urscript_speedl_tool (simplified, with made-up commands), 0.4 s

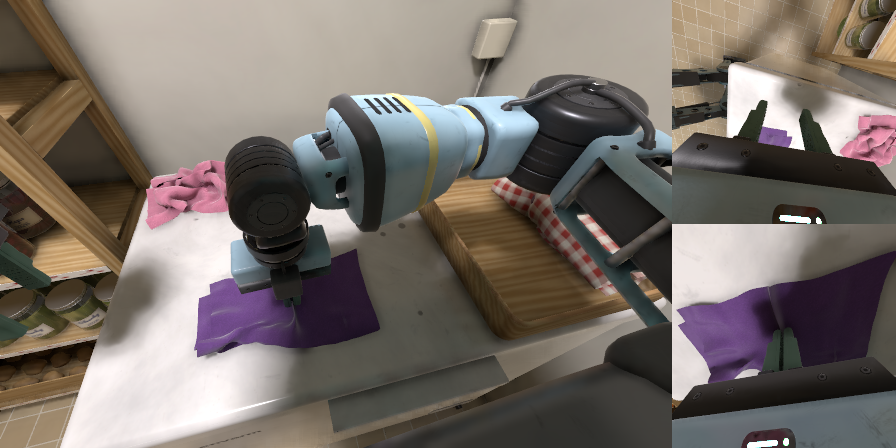R -66 371 191, -1 100 -1, 96 1 26, 2. L -322 259 126, 0 100 0, -26 0 96, 46. Base. Camera 390, 0 74 67, 100 0 0

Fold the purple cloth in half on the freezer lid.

right: speedl(in_tool([-0.001, 0.000, -0.066, 0.00, 0.00, 0.00]), a=5)
right: rq_move(243)
left: speedl(in_tool([0.000, 0.000, 0.000, 0.00, 0.00, 0.00]), a=5)
left: rq_move(148)
set_base([0.000, 0.000, 0.000])
